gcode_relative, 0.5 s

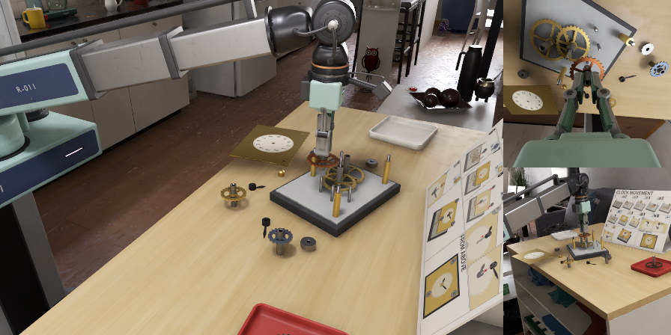R 758 235 129, 0 0 -100, 18 -98 0, 11. Base. Camera 996 -444 489, -44 75 -50, 87 50 -1

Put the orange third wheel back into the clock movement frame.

G91 G1 X0.0 Y0.1 Z-9.2 A0.0 B0.0 C0.0 S0.0
